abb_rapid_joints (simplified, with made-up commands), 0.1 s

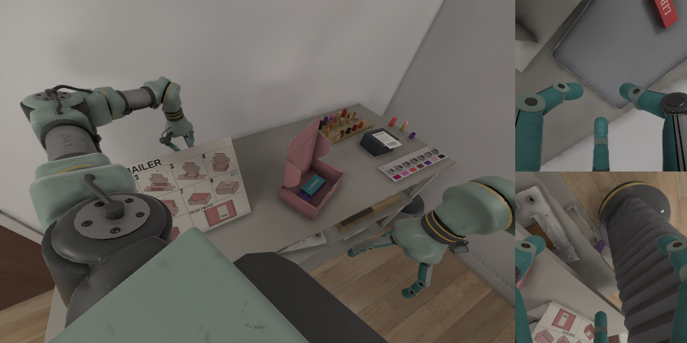R joints 104 23 -119 109 -89 67 50, 409 -55 174, -18 16 -97, -98 -12 17, 135, tips 0 -75 146, 66 38 147, -66 37 147. L joints 68 89 -82 78 -115 89 109, 339 676 147, 1 3 -100, -83 55 0, 48, tips 0 32 146, 27 -16 147, -27 -16 147. Torso joints 434. Base. Head 42 47. Camera 85 57 669, 50 45 -74, 67 -74 0
T_ROB_R: MoveAbsJ [103.5,23.5,-119.3,108.8,-89.2,66.6,49.7], v10, fine, tool0;
T_ROB_R: g_MoveTo 135.1;
T_ROB_R: Set_thumb [0.0,-75.2,146.4];
T_ROB_R: Set_index [65.7,37.7,146.7];
T_ROB_R: Set_middle [-65.8,37.4,146.6];
T_ROB_L: MoveAbsJ [67.6,89.4,-81.5,77.9,-115.1,89.3,108.7], v10, fine, tool0;
T_ROB_L: g_MoveTo 47.8;
T_ROB_L: Set_thumb [0.0,32.4,146.5];
T_ROB_L: Set_index [27.5,-15.9,146.6];
T_ROB_L: Set_middle [-27.4,-15.9,146.9];
Set_torso [434.2];
Set_base [0.0,0.0,0.0];
Set_head [42.2,47.2];

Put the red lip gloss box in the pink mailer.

T_ROB_R: g_MoveTo 134.7;
T_ROB_R: Set_index [65.6,37.8,146.8];
T_ROB_R: Set_middle [-65.6,38.0,146.8];
T_ROB_L: MoveAbsJ [61.8,94.7,-86.6,79.8,-106.0,77.1,111.8], v400, fine, tool0;
T_ROB_L: g_MoveTo 47.9;
T_ROB_L: Set_thumb [0.0,31.9,147.2];
T_ROB_L: Set_index [27.7,-16.1,146.7];
T_ROB_L: Set_middle [-27.7,-16.0,147.0];
Set_head [42.0,47.2];
